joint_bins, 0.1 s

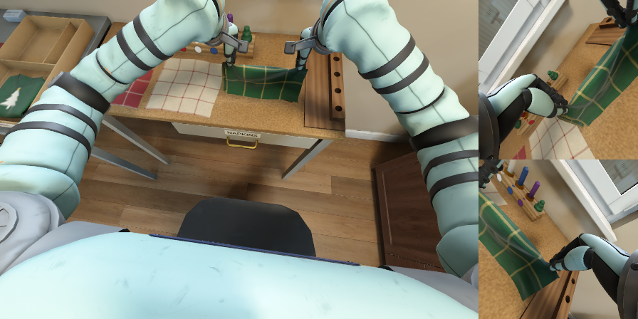R joints 66 37 -37 110 78 -122 97, 559 -94 911, 1 0 -100, 100 9 1, 0, tips 12 35 106, 17 43 106, 2 42 106. L joints 69 41 -41 110 79 -113 91, 559 89 911, 1 0 -100, -99 17 -1, 0, tips 12 -31 105, 18 -41 105, 3 -42 105. Torso joints 173. Base. Head 7 59. Camera 167 9 1259, 31 6 -95, 12 -99 -3

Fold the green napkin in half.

127 129 128 131 129 127 130 1 128 128 128 128 128 128 128 128 128 128 129 128 130 129 126 131 0 128 128 128 128 128 128 128 128 128 128 128 128 128 128 128
